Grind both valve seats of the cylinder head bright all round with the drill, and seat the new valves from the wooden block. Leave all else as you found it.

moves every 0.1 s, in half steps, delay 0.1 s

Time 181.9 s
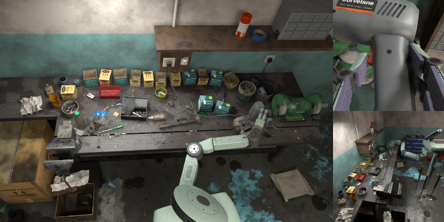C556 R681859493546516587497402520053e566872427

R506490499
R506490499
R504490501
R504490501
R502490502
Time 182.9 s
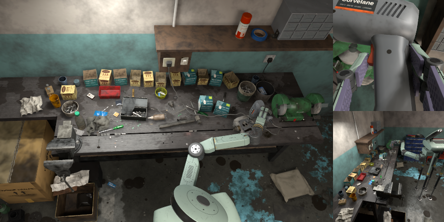C556 R682859496546519587498403522053e568871426

R497490504e494498501
R495490503
R493490503
R493490503
R494492501
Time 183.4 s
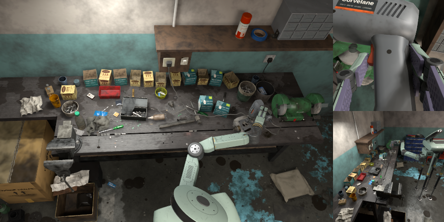C556 R681858497546519587497403523053e567870426

R494492501
R492492501
R492490501
R492492499
R492492499
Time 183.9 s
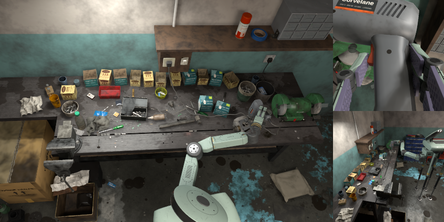C556 R679858497547518586496403523053e565871427

R490492497
R493492495
R493492495
R495492495
R495492495
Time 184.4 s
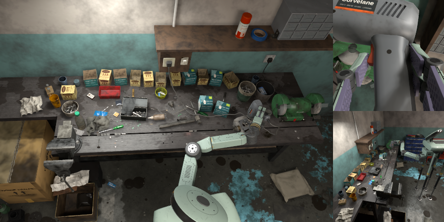C556 R678858496547517586495403522053e563871427

R495494493
R495494493
R495492491
R495492491
R497494492
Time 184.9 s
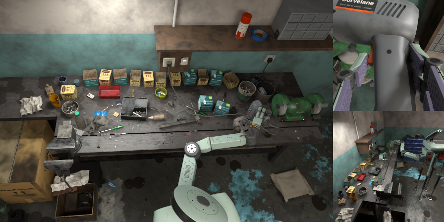C556 R677859494547516587494403522053e562872427

R499494492
R499494492
R499492490
R501492490
R501494492
